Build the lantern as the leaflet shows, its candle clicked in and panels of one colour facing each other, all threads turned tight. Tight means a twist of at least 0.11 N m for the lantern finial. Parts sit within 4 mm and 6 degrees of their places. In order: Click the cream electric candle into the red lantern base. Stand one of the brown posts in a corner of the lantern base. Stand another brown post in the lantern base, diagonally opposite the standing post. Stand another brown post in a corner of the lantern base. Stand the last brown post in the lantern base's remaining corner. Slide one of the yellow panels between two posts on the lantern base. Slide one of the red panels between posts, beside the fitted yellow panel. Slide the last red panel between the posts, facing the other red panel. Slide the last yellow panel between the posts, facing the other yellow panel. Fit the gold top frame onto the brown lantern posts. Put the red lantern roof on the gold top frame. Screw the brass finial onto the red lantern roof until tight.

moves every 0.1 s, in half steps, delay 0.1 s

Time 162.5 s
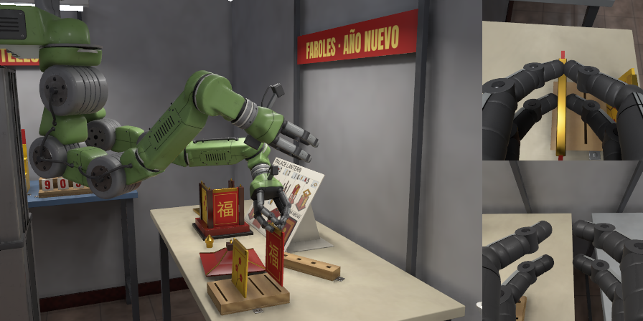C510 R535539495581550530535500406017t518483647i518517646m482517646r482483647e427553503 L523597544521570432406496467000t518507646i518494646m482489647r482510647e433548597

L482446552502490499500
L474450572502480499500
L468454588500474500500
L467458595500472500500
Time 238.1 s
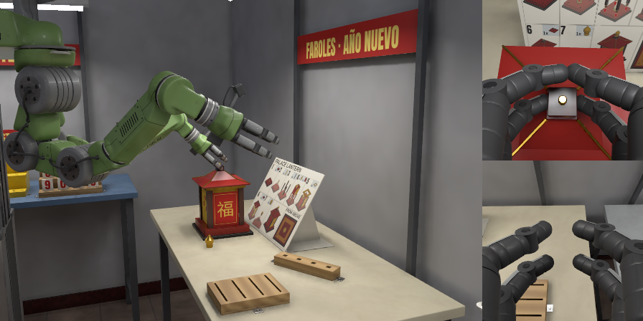C510 R515539508581550530535500406017t518483647i518517646m482517646r482483647e405550517 L481580687567570522532500405000t518511639i518497637m482481646r482519646e376563636

Lt500497499i500503498m500523490r500477490
Lt500472485i500535475m500546470r500454470
Lt500458470i500551452m500557447r500443447
Lt500470479i500537466
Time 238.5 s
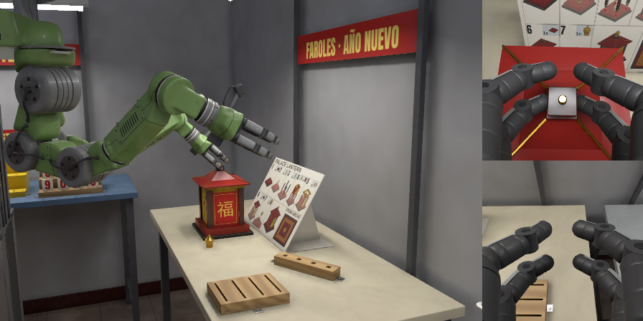C510 R515539508581550530535500406017t518483647i518517646m482517646r482483647e405550517 L481580687567570522532500405000t518510639i518495638m482481646r482519646e376563636

Lt500478485i500529478m500553456r500447456
Lt500483489i500523485m500549465r500452465
Lt500489493i500517490m500543473r500457473
Lt500495497i500510496m500536481r500464481
Lt500501500i500502500m500528487r500472487
Lt500506503i500493505m500520493r500481493
Lt500512505i500484507m500510497r500490497
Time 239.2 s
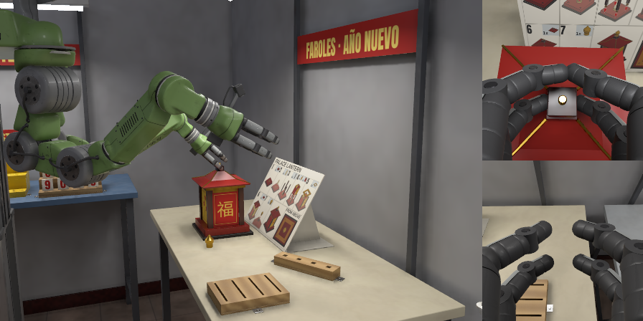C510 R515539508581550530535500406017t518483647i518517646m482517646r482483647e405550517 L481580687567570522532500405000t518510639i518497637m482481646r482519646e376563636

Lm500509497r500491497
Lt500488493i500516490m500535481r500465481
Lt500466478i500542465m500553458r500447458
Lt500463473i500545457m500557448r500443448
